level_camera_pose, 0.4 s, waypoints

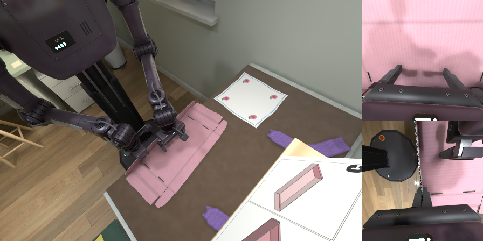R -272 697 267, -1 100 1, 76 2 -65, 2. L -132 710 336, 0 100 0, -72 0 -69, 110. Base. Camera 736, -12 84 53, 99 14 0
R432674317499600501576502435002 L467677334500600500428500431110 B500500500

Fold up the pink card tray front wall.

R433675316476595520572531438000 L467679334500600500428500431110
